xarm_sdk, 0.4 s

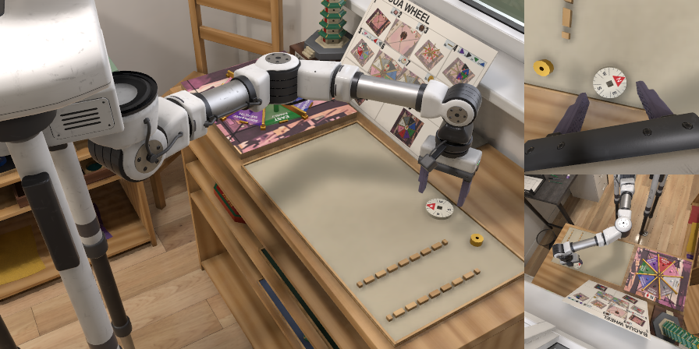R 849 -54 54, -1 1 -100, -65 76 1, 73. Base. Camera 243 -871 939, 19 74 -65, 96 -29 -4
arm.set_servo_cartesian([849.0, -53.9, 54.0, 179.3, -0.2, -139.5])
arm.set_gripper_position(567)
base.move(0.0, 0.0, 0.0)

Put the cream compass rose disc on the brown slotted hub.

arm.set_servo_cartesian([848.2, -57.3, 27.6, 179.3, -0.2, -139.5])
base.move(-0.1, 0.0, 0.0)
